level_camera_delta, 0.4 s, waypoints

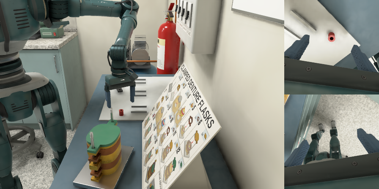R -447 122 487, 0 100 0, -76 0 -65, 110. L -90 437 843, -1 100 -2, -86 -2 -50, 96. Base. Camera 1347, 0 43 90, 100 0 0

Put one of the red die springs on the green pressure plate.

R500500500 L500506500501501499460 B500500500
